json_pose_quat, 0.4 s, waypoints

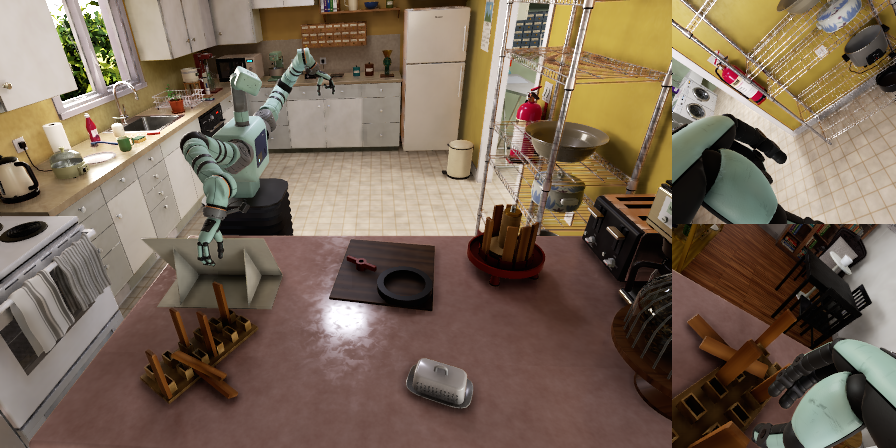R 155 -834 255, 6 -2 -100, -39 -92 -1, 24, tips 13 21 104, 20 57 105, 5 57 105. L 357 350 458, 0 0 -100, -96 -29 0, 39, tips 13 -4 105, 13 -75 105, 5 -36 62. Base. Camera 609 -1723 879, -10 86 -50, 99 9 -5
{"right": {"position": [0.155, -0.834, 0.255], "rotation": [0.004, 0.979, -0.201, 0.031], "gripper": 0.024, "thumb": [0.013, 0.021, 0.104], "index": [0.020, 0.057, 0.105], "middle": [0.005, 0.057, 0.105]}, "left": {"position": [0.357, 0.350, 0.458], "rotation": [0.001, 0.804, -0.595, -0.001], "gripper": 0.039, "thumb": [0.013, -0.004, 0.105], "index": [0.013, -0.075, 0.105], "middle": [0.005, -0.036, 0.062]}, "base": [0.000, 0.000, 0.000]}

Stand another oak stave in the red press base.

{"right": {"position": [0.138, -0.837, 0.205], "rotation": [0.000, 0.972, -0.235, 0.003], "gripper": 0.020, "thumb": [0.013, 0.022, 0.104], "index": [0.020, 0.055, 0.105], "middle": [0.005, 0.055, 0.105]}, "left": {"position": [0.358, 0.349, 0.458], "rotation": [0.001, 0.804, -0.594, -0.001], "gripper": 0.040, "middle": [0.005, -0.037, 0.062]}}
